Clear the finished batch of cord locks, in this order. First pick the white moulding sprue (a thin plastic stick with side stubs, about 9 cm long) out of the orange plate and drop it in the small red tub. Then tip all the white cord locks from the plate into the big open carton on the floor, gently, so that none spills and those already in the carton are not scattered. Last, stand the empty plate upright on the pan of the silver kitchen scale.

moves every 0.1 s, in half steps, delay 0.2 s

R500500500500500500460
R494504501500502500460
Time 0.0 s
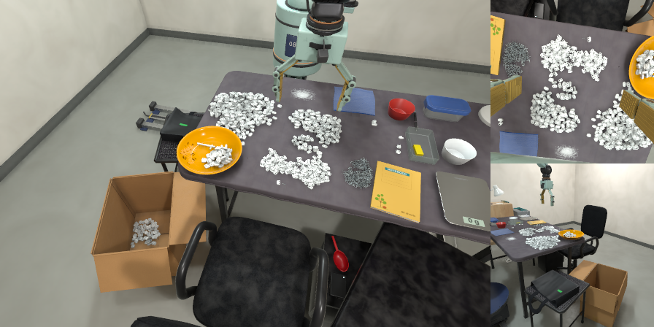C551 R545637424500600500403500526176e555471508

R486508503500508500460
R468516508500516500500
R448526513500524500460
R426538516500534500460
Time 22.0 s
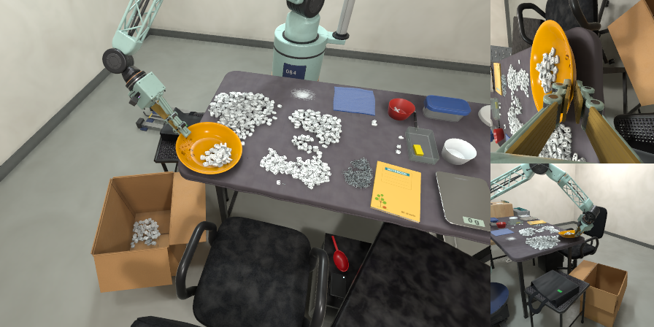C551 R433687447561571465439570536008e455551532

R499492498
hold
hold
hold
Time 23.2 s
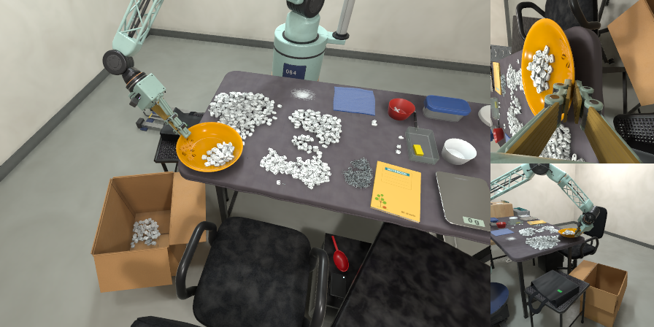C551 R433692447561571465438570536005e453556530

R498522501
R500518500502500504518
hold
R502514499
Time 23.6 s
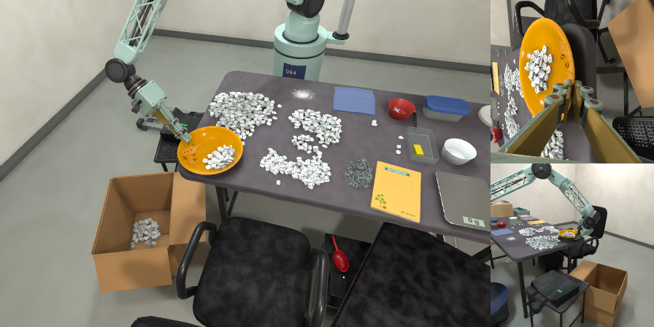C551 R432697447563569464440572535005e450561530

hold
hold
hold
hold
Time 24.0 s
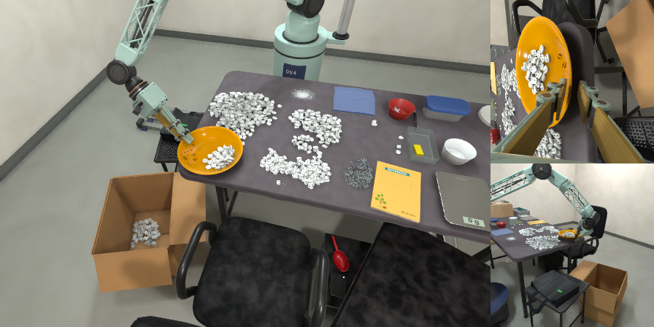C551 R433698447562570465439571535024e451560529

hold
R502500499
R504500498
R505500497
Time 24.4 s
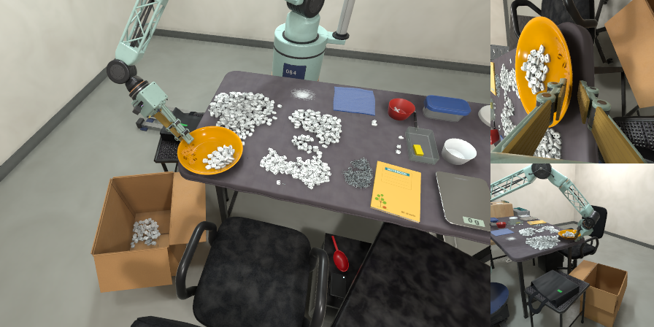C551 R433698447561571465439571536024e451560529

R506500499
hold
hold
hold
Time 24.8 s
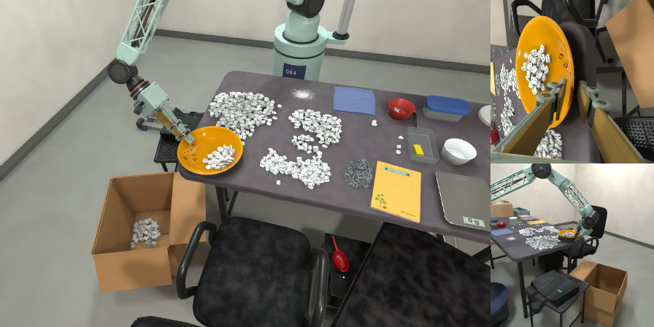C551 R434698447561571465439571536024e452559529

R500500500500500500476
hold
hold
hold
hold
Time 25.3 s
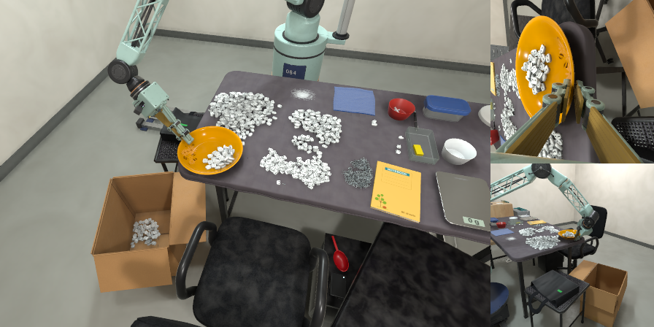C551 R434698447561571465439571536005e452559529

hold
R500498500
R500494500
R500484500
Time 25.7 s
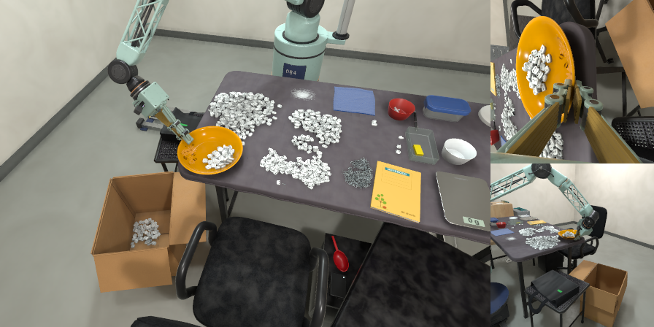C551 R434698447561571465439571536005e452559529

R500472500
R500462500
R500454500498500496500
R500454500
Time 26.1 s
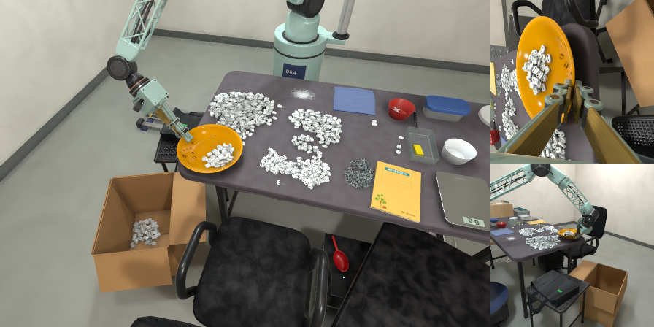C551 R434693447560572465438570536005e454555530

R500460500
R500470500
R500480500
R500490500
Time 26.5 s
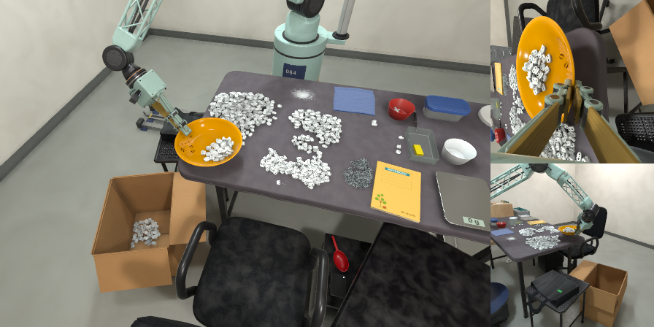C551 R434684447560572465438570536005e456550532

hold
R500498500498500496500
hold
hold
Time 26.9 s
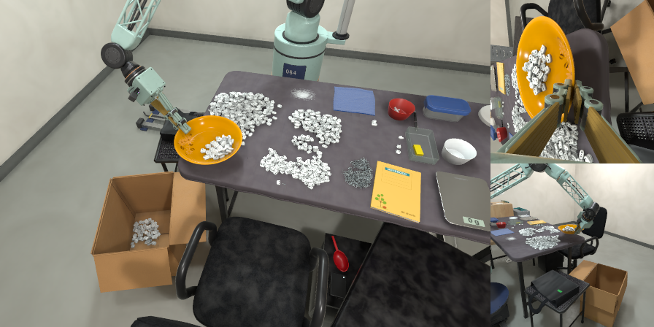C551 R434683447561571465439570536005e456550532

B500498500
B500492500
B500483500
R498500501498500496500 B500473500
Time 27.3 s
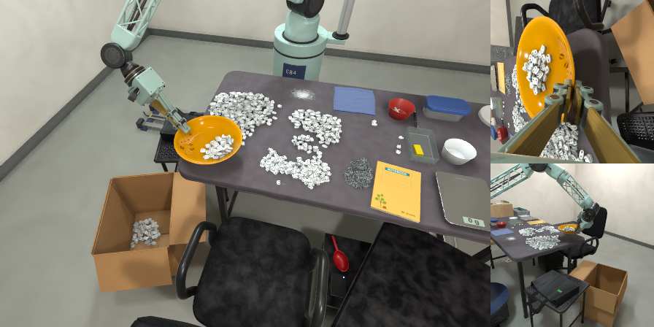C551 R433683447561571465438570536005e455550532

B500465500
B500457500
B500451500
B500446500
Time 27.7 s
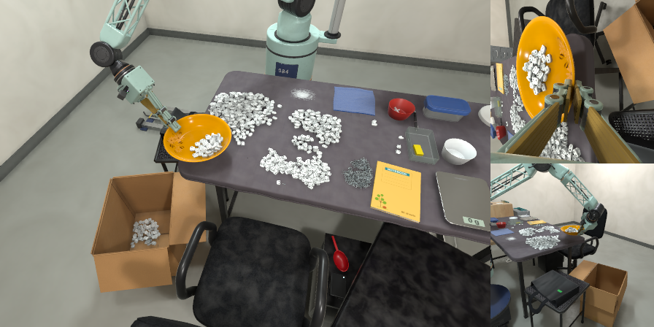C551 R419683451561571465439571536005e440550536

B500441500
B500438500
B500436500
B500436500
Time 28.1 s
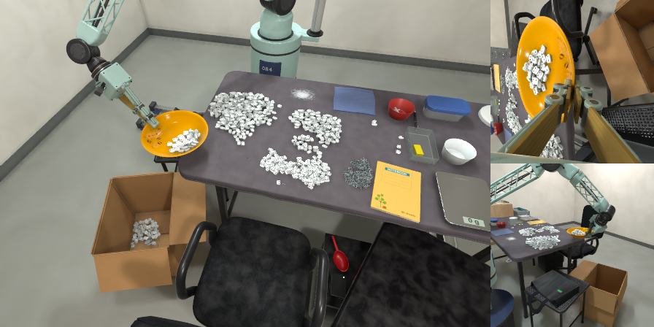C551 R394683457561571465439571536005e416550543

B500436501
R500498500 B500438500
B500442500
B500446500
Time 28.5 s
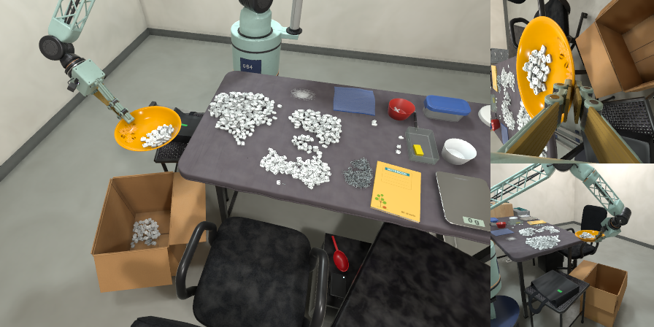C551 R367683465561571465439571536005e388550550

B500452500
B500458500
B500466500
B500474500
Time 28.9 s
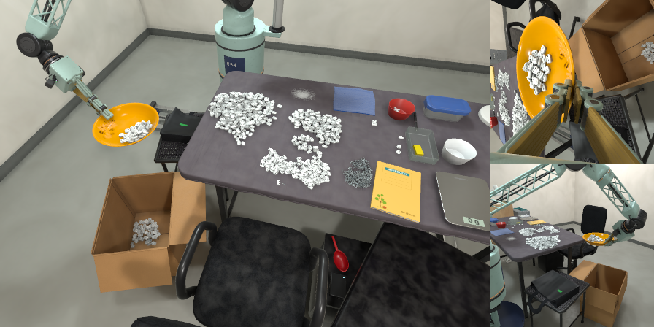C551 R346683470562570465439571535005e367550556

B500483500
B500492500
hold
hold
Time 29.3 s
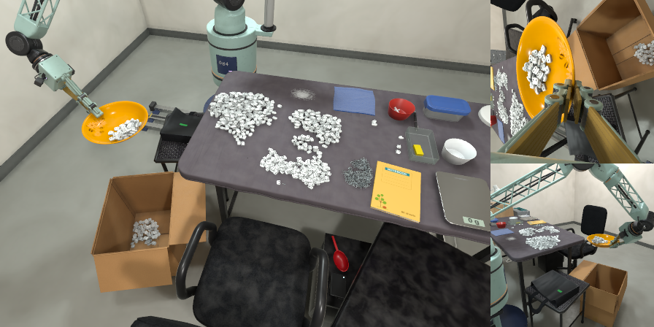C551 R337683472562570465439571535005e359550558

R501506497499502498500
R502516492499504498500
R505532481499508498500
R508546473500514500500
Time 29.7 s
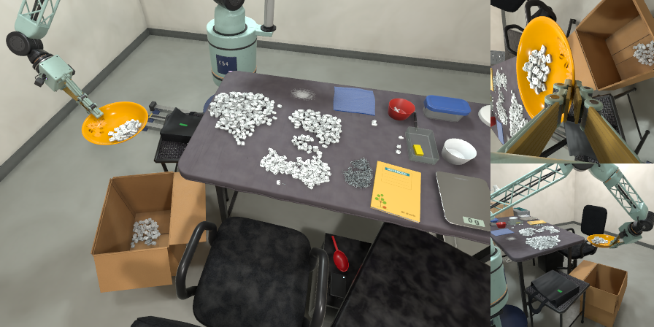C551 R338685471561571464439571537005e360551557

R512564464503520501500
R514574458504522503500
R514584451503524505500
R516588450503526505500
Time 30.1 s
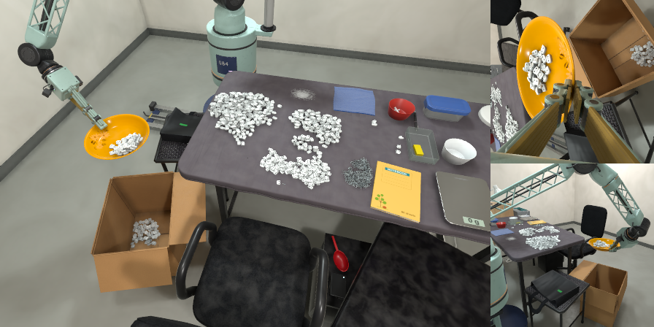C551 R341699463555572458444569546005e360555552

R517592447503528505500
R516592450502528504500
R516594450503526505500
R515594453503524505500
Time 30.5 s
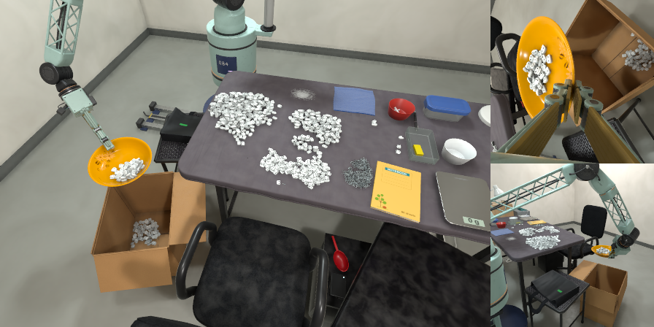C551 R345719452543576451453565559005e363563543

R515594457503522505500
R511596462503522505500
R509600470504516507500
R506604478506512506500
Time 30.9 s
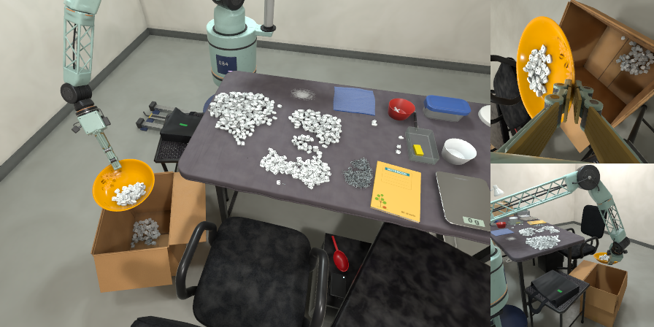C551 R348741442532579447462561569005e366575533

R504604486506506506500
R501604493507502508500
R498598492508502507500
R501592490508502507500
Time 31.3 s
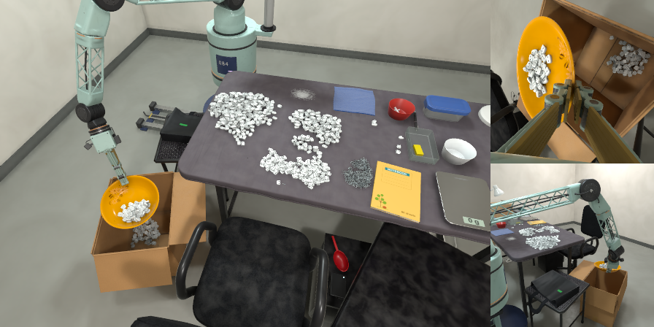C551 R349764439526584452463555575005e367592525

R502588487509502509500
R501588486512502509500
R503586485511500508500
R500586484509500509500
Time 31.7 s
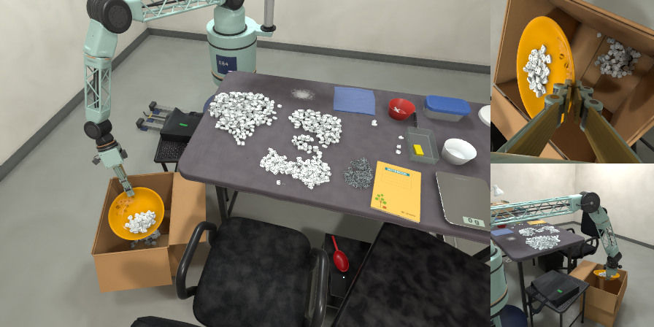C551 R350785437522589461461545580005e371609518

R501586486507502508500
R499588487507502508500
R497588490504500507500
R496588493504500507500
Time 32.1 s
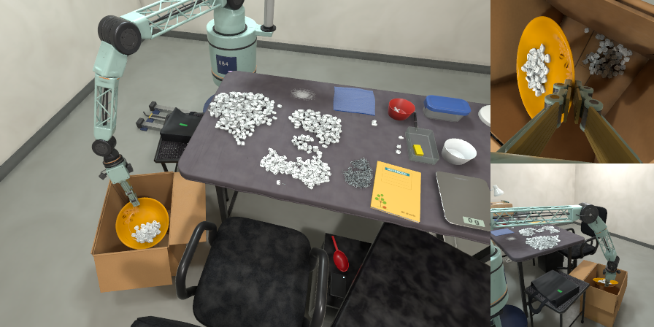C551 R350804434517594470459535584005e375627513

R497584495504500507500
R497582495503500505500
R497574495501500506500
R498566496500500504500
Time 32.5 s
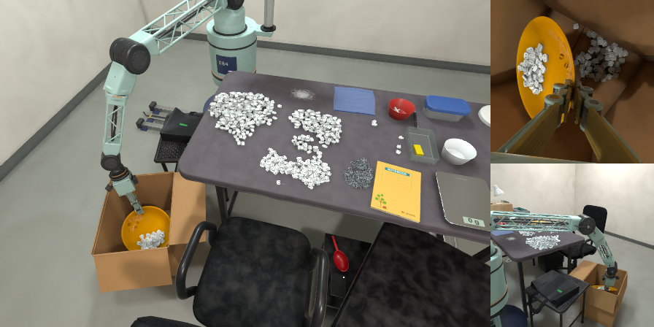C551 R350824434514596477457527586005e379648511

R497554499503500505500
R499544503508500507500
R502512508512500509500
R503480510516500512500
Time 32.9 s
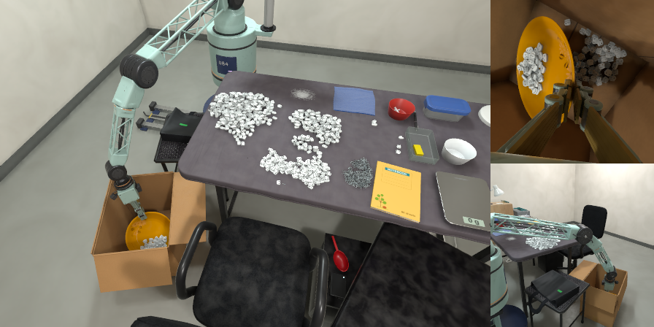C551 R349837434511598483456520587005e382663511

R502464512517500511500
R504466511518500508500
R504472511515500506500
R502474508513500507500
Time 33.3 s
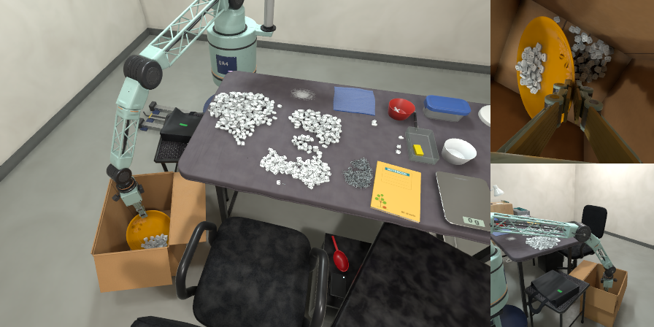C551 R350832437503600495455506589005e388658506

R503476505510498506500
R504476507510498506500
R504478507512500505500
R504480507512500505500
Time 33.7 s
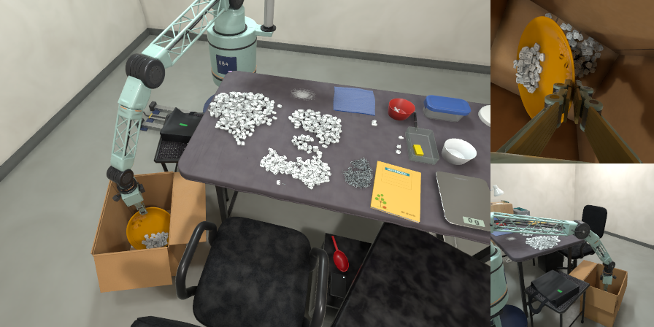C551 R351827438498600504454496589005e392655503

R506482506512498505500
R505482504510498506500
R505484504510500506500
R505484504510500506500
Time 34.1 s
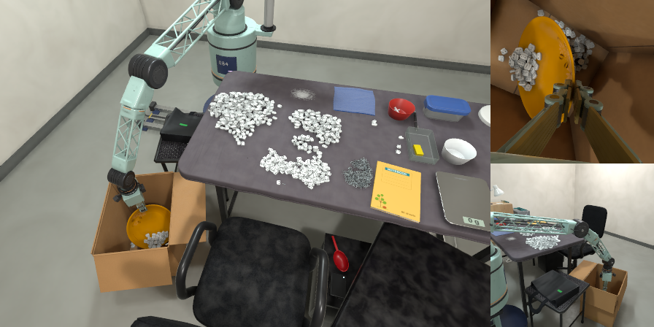C551 R352823440494599513454486588005e396655501

R505484504509498504500
R506486506509498504500
R507488505510500506500
R506486503510500506500
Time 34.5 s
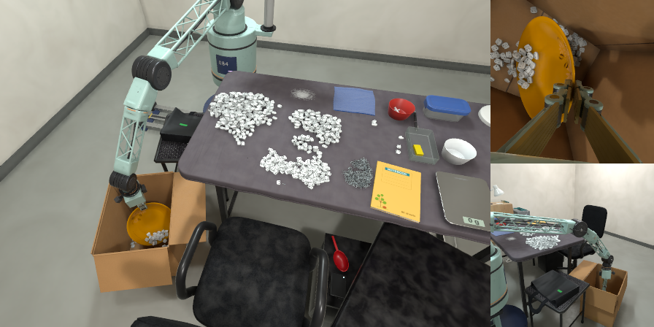C551 R353820441491597520454478586005e399655499

R505486504510498506500
R505486504510498506500
R508488502510498506500
R508486502510498506500
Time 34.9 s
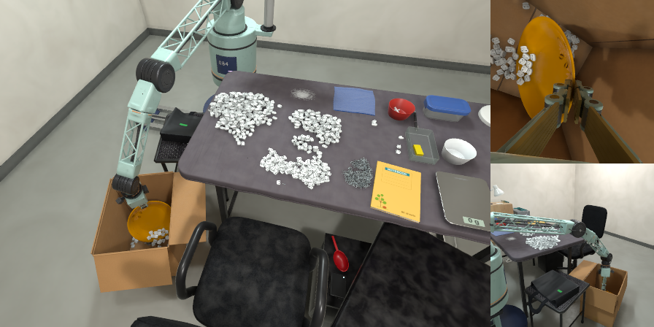C551 R354817442486595528455469584005e404658498

R507490505511498508500
R507490505511500508500
R509490504513500507500
R508488502512498505500
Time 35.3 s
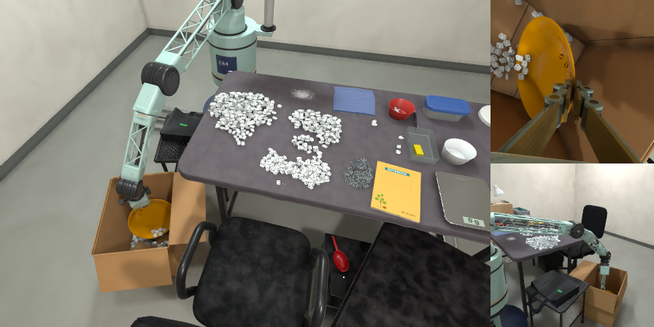C551 R356815443481592535456460580005e408662497

R506492503509498504500
R505494504506498506500
hold
hold
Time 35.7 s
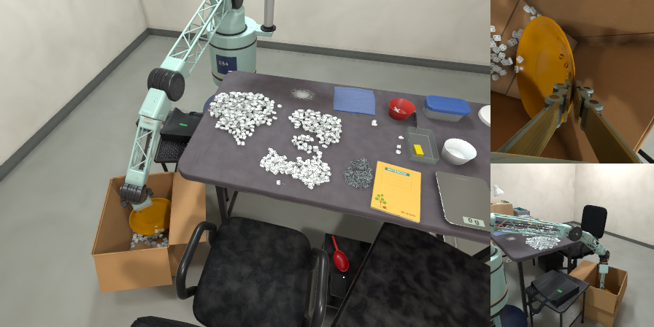C551 R357813444477588541457453577005e412667496

R502498499502502499500
hold
R500500500
R500500500
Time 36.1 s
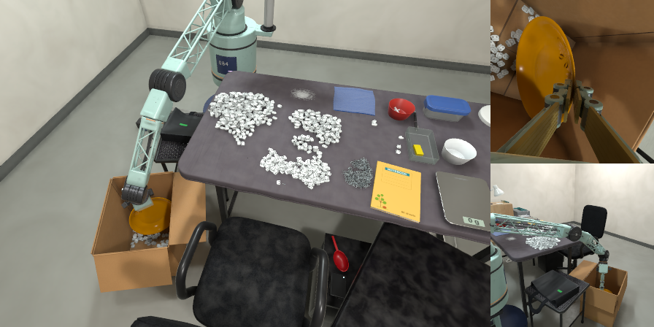C551 R358813444477588542457452577005e413669496

R496492502497498499500
R494480506494498497500
R490462510489500492500
R486452517485502490500
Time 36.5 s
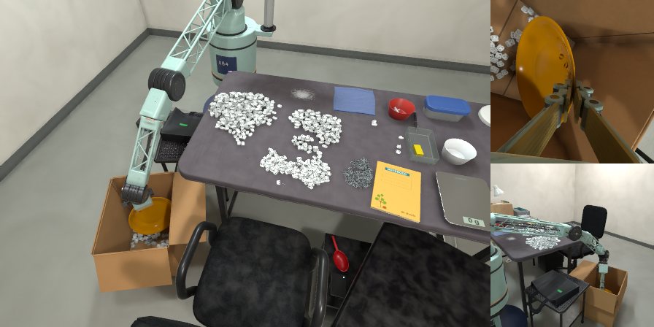C551 R357811444477589540456453577005e412662495

R484442520484502488500
R482436521483502486500
R480430522482502485500
R477424524481502483500
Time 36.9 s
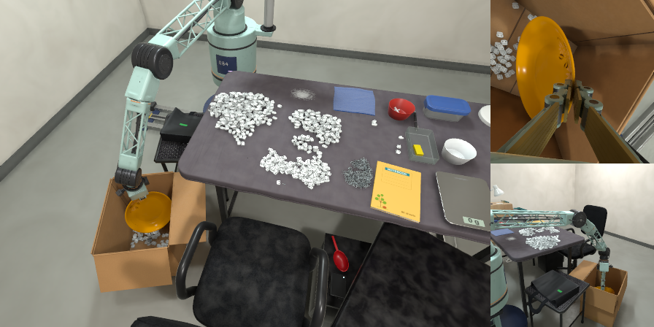C551 R354800448482594528453467582005e403632496

R477416524479500482500
R478406522478500480500
R481400520478498480500
R485394515478496480500
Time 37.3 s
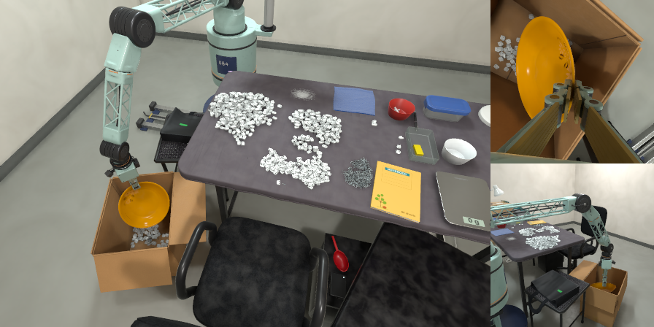C551 R349782453492599510450488586005e391603505

R490386508477492479500
R495382503476490477500
R496378500476490477500
R497376499474488478500
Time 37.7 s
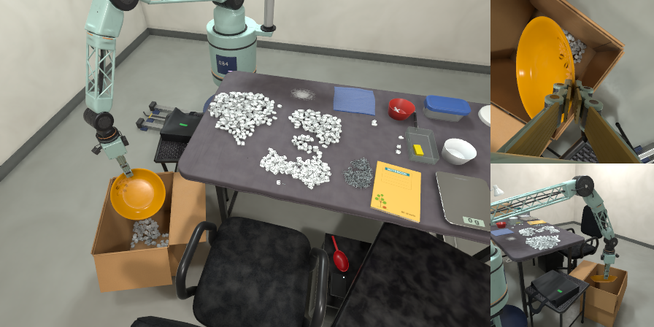C551 R348758456505599491445510583005e383577518

R502370499476484477500
R503366501478482476500
R504362503478480476500
R506362506479478475500
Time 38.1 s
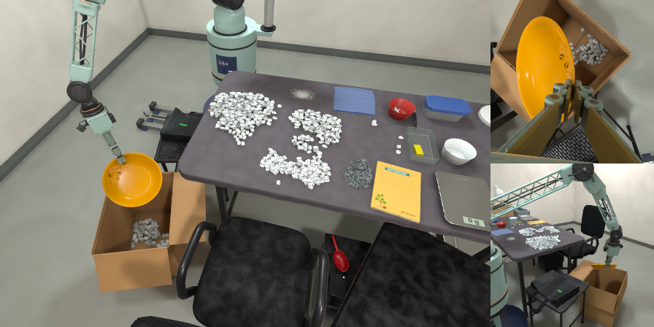C551 R348730456521595475439532573005e378557533

R507362508482476476500
R507364508483474477500
R511364508483474477500
R517366506484476475500
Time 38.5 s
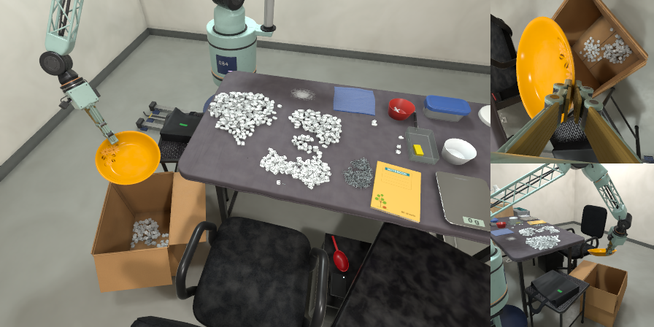C551 R350700459539587469434550556005e376544545

R536370503485476476500
R557378496486478478500
R585398488488482482500
R606422480490484485500
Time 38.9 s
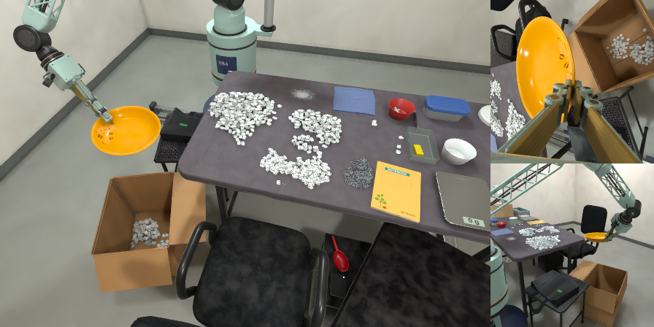C551 R356675460554578469433563540005e376538550

R623452475493488488500
R629472472497494490500
R631488469
R634492469
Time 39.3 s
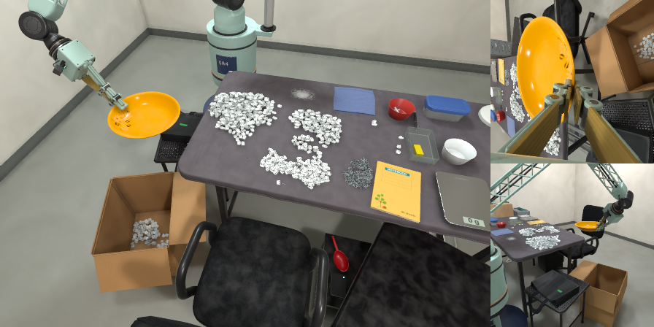C551 R383661455562572469435570531005e391525550

R633494468
R633496468
R633496468
R633496468
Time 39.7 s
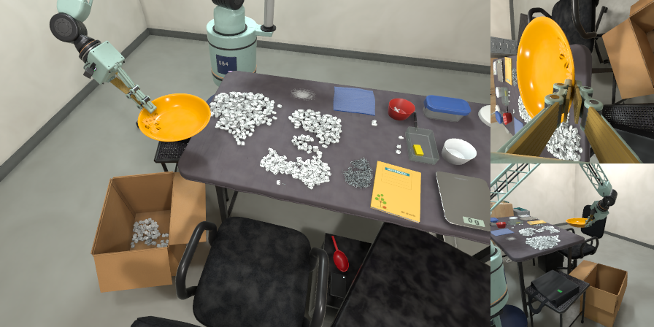C551 R412660449563572470435570531005e407518545

R633496468
R633496468
R633494468
R633494468
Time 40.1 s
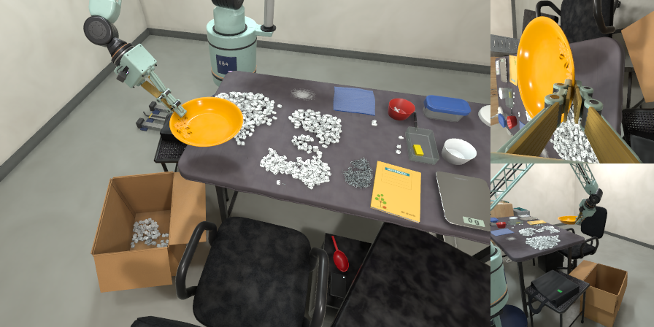C551 R441660443563572470435570531005e423513541

R635496467
R635496467497498495500
R633496468
R633496468
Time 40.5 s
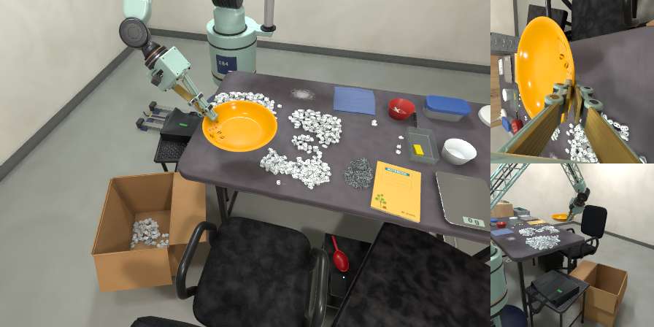C551 R467659437563572470435570531005e436511538

R636496468
R636496468
R635496467
R635496467
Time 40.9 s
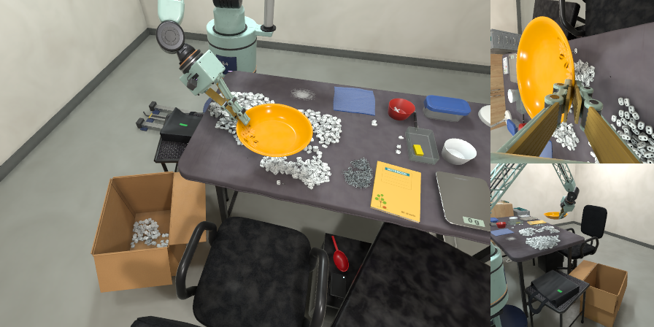C551 R500659430563572471435570531005e457511534

R636496468
R635496467
R635496467
R636496466
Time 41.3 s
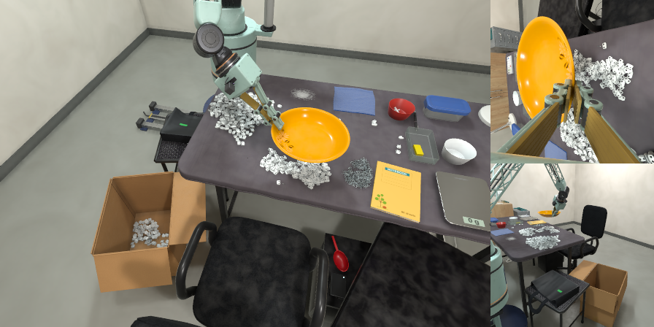C551 R525659425563572471435570531005e470512531

R637494468
R637494468
R637494468
R637496468
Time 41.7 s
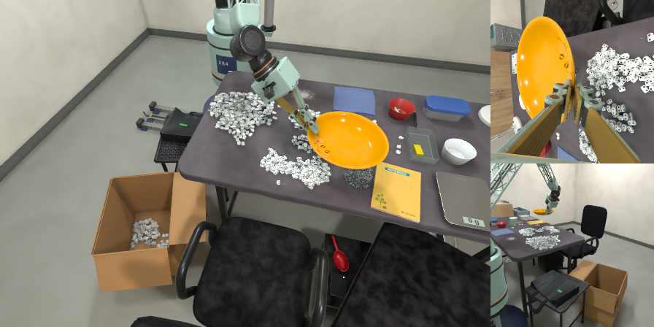C551 R558659418563572471435569531005e491517527

R635502467
R636504466
R636508466
R638510465
